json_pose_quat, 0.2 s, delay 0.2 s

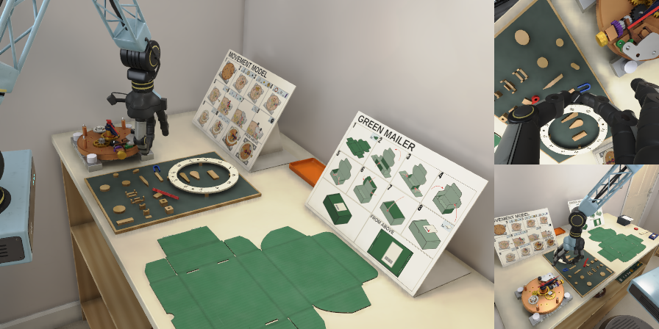R 473 376 109, 3 6 -100, 43 90 7, 14, tips 0 -20 176, 30 95 176, 0 17 178, -30 95 176. Base. Camera 290 -1028 804, 29 83 -47, 95 -31 5
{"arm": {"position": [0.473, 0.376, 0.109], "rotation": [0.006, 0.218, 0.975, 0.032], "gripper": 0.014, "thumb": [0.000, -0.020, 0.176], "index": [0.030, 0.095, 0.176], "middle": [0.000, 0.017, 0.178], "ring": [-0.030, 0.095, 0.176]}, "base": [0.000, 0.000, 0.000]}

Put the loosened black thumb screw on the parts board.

{"arm": {"position": [0.485, 0.263, 0.109], "rotation": [0.011, 0.417, 0.909, 0.028], "gripper": 0.000, "thumb": [0.000, -0.009, 0.171], "middle": [0.000, -0.001, 0.171]}}
